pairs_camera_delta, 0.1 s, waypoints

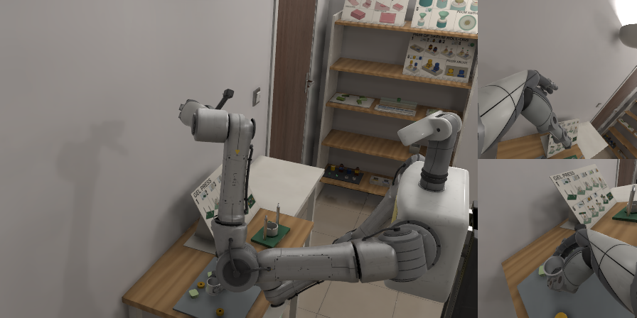R -86 445 1739, -79 58 20, -10 -44 89, 45, tips 13 19 134, 25 80 135, 7 81 135, -11 47 60. L -76 -121 1340, 38 6 92, 85 38 -37, 104, tips 9 10 133, 25 -112 135, 7 -113 135, -11 -113 131. Base. Camera 1252, 3 -90 -44

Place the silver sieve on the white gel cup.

R: position x=+33 y=-10 z=+26 rotation rx=-0.2 ry=-1.3 rz=-1.0 grip=-15 thumb thumb_x=+1 thumb_y=+13 thumb_z=-2 index index_x=-1 index_y=-6 index_z=-1 middle middle_x=+0 middle_y=-7 middle_z=-2 ring ring_x=+0 ring_y=+0 ring_z=+0 | L: position x=+0 y=+0 z=+1 rotation rx=+0.0 ry=-0.1 rz=+0.1
